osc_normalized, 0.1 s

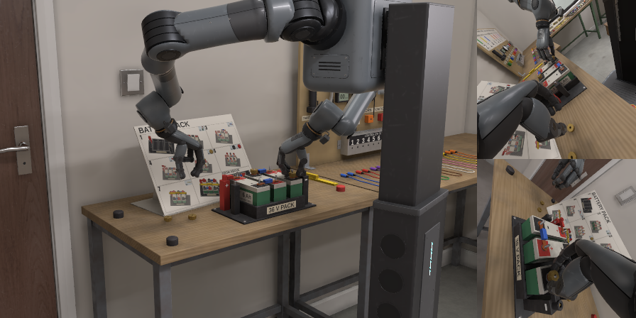R 330 -159 123, 12 -25 -96, 88 47 -1, 18, tips 16 28 124, 25 64 125, 6 61 125, -14 62 121. L 490 146 156, 0 0 -100, 27 96 0, 25, tips 16 -26 124, 25 -68 124, 6 -67 124, -13 -40 67. Base. Camera -563 1270 538, 60 -77 -22, -79 -61 0

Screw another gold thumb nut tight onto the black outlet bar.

[0.000, 0.000, 0.000, 0.000, 0.000, 0.000, 0.97, 0.006, 0.023, -0.012, 0.000, 0.000, 0.000, 0.000, 0.012, -0.010, 0.000, 0.000, 0.000, 0.000, 0.000, 0.000, 0.000, 0.000, 0.000, 0.47, 0.000, 0.000, 0.000, 0.000, 0.000, 0.000, 0.000, 0.000, 0.000, 0.000, 0.000, 0.000, 0.000, 0.000, 0.000]
